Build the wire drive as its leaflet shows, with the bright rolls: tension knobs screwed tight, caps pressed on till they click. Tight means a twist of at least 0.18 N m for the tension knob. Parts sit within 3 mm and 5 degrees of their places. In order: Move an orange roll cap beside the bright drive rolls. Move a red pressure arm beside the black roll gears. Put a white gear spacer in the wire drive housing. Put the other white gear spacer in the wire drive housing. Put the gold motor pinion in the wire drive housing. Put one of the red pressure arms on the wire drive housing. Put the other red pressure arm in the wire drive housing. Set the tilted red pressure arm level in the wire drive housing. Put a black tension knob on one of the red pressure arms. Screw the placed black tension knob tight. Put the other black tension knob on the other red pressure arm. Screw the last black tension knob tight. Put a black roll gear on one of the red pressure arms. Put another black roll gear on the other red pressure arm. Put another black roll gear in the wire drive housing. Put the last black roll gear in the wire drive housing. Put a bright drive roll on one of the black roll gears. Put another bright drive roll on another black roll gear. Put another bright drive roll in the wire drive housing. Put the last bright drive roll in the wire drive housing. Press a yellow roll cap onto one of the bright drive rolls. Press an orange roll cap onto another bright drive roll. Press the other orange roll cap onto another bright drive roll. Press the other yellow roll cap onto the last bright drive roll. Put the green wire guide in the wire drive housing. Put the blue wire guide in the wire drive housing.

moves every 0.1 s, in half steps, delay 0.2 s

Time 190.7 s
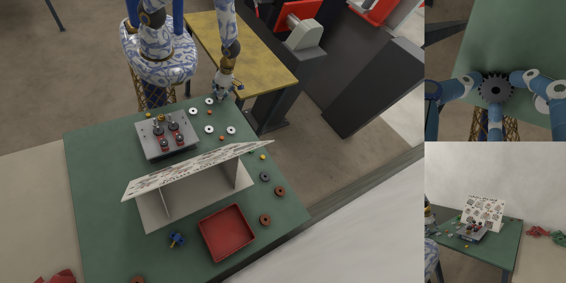C558 R529678424500600500406500467036t500475646i522513646m477513646e495543444

hold
Rt500510496
Rm512493495
hold
R498490499
R497478498e479488500
R485466489
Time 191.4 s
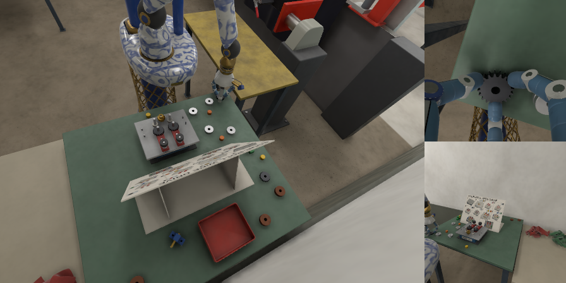C558 R529678424500600500406500467034t500476646i522513646m478513645e494543444

R473456475500504500500
R457452459500510500500
R442452445500516500500
R434456438500518500500
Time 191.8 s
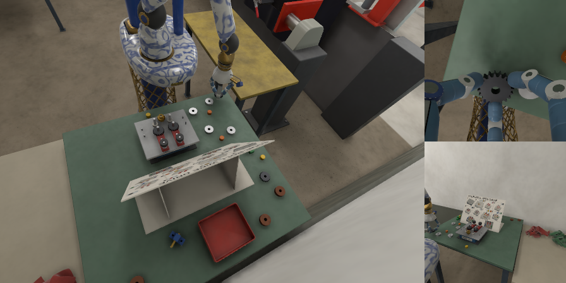C558 R523669419500600500404500470034t500476646i522513646m478513645e485537444

R432458437502520501500
R431462436501520503500
R430464434499520502500
R430466434499518502500
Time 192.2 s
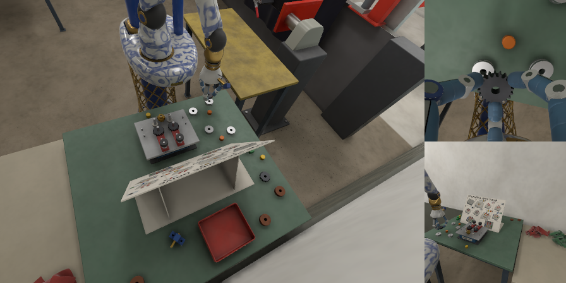C558 R511661407501600500402501483034t500476646i522512646m478513645e475534443

R428468433499518502500
R428472433499520502500
R429474431499520502500
R430478434501520503500
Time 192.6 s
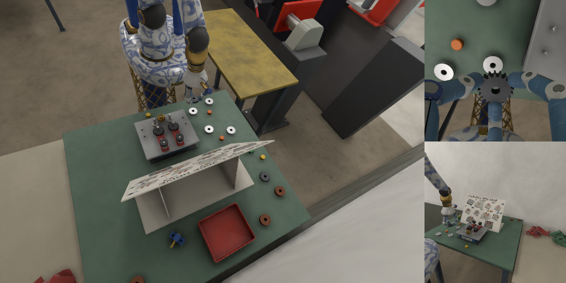C558 R495654392501600500400501497034t500476646i522512646m478513645e467532443

R432484435501518503500m511492495
R441494442499514502500
R452504456500508500500
R469510473
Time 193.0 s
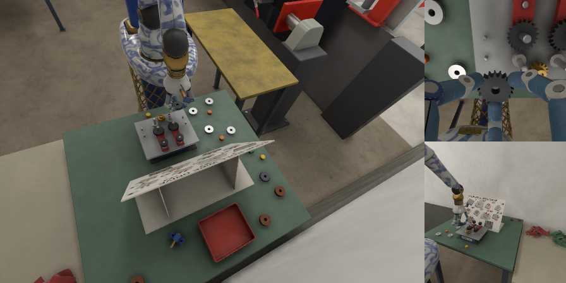C558 R480650378500600500401500511034t500476646i522513646m478512645e464532439

R486514487497502501500
R496510495
hold
hold
